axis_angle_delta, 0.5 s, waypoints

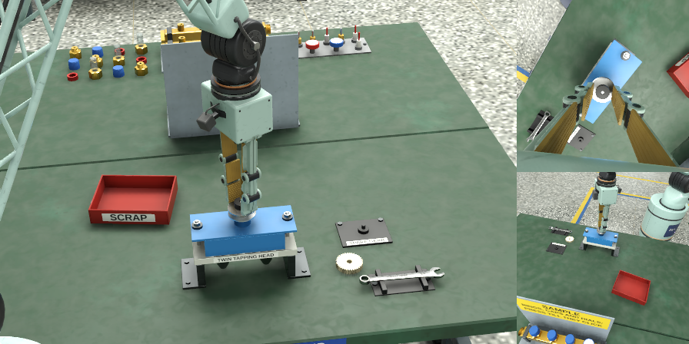R 98 -627 189, 1 0 -100, 99 -16 1, 40. Base. Camera -879 233 1137, 60 -56 -57, -70 -72 -3

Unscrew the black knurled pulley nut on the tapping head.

position: 0.0 0.1 0.0; rotation: 0.00 0.00 -1.00 44.7
base: 0.0 0.0 0.0
